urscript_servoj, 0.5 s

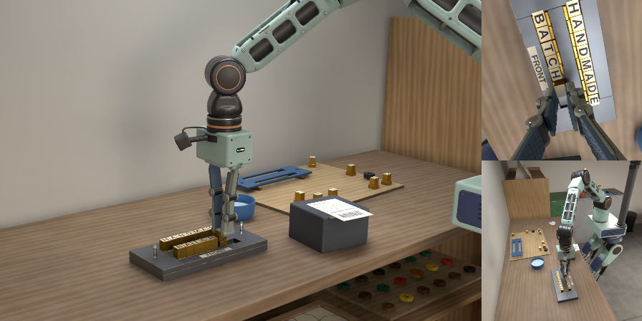R joints -31 49 24 84 -24 52 -28, 424 415 866, 0 0 -100, 100 1 0, 14. Torso joints 353. Base. Camera -521 1166 1298, 74 -62 -25, -64 -77 2
servoj([-0.5384, 0.8606, 0.4210, 1.4694, -0.4104, 0.9003, -0.4900])
rq_move(229)
set_torso([0.353])
set_base([0.000, 0.000, 0.0000])

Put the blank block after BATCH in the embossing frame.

servoj([-0.5515, 0.8796, 0.4167, 1.4527, -0.4139, 0.8976, -0.4828])
rq_move(242)
